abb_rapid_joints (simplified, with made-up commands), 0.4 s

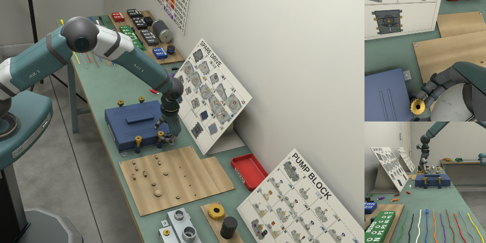R joints -33 45 87 47 48, 498 327 79, -58 16 -80, 77 -21 -60, 29, tips 15 26 125, 24 70 126, 7 68 126. Torso joints 677. Base. Camera 782 -706 1109, -15 73 -67, 94 31 12
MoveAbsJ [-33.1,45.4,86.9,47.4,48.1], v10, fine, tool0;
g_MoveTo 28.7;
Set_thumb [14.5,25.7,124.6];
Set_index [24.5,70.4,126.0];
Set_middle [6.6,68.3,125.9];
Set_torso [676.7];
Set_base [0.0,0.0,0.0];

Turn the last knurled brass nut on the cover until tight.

MoveAbsJ [-34.4,40.2,97.2,42.8,102.5], v150, fine, tool0;
g_MoveTo 23.8;
Set_thumb [14.7,25.7,124.6];
Set_index [23.5,65.7,125.1];
Set_middle [6.5,64.9,124.9];
